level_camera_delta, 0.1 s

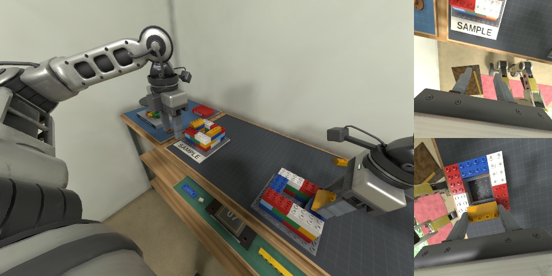R 273 296 167, -15 98 14, 70 0 72, 62. L -102 223 341, 0 100 0, 72 0 -70, 48. Base. Camera 407, 0 59 81, 100 0 0

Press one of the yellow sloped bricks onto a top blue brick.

R500509499501500499490 L500500500 B500500500
